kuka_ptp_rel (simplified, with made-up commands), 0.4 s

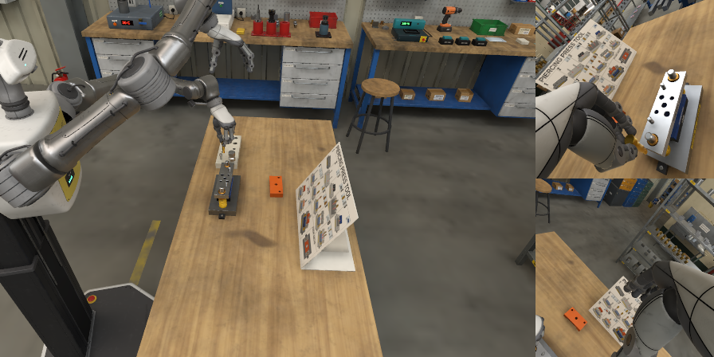R joints 121 22 -68 50 -100 92 -127, 659 130 573, 0 0 -100, 100 0 0, 104, tips 9 -10 133, 25 112 135, 7 113 135, -11 113 131. L joints 51 67 -45 111 85 -61 -6, 640 259 207, -1 1 -100, -56 83 1, 7, tips 16 -38 134, 27 -64 136, 6 -59 134, -11 -46 60. Torso joints 832. Base. Camera 495 -1002 1031, 20 75 -63, 97 -24 3

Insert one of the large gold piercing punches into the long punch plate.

R: PTP_REL {A1 0.03, A2 -0.08, A3 -0.01, A4 -0.10, A5 -0.01, A6 0.00, A7 -0.02}
L: PTP_REL {A1 1.91, A2 -8.93, A3 -5.06, A4 7.71, A5 -24.28, A6 -6.47, A7 34.36}
L: GRIP(0.0)
L: SET_index({index_x -1.0, index_y 1.1, index_z -0.6})
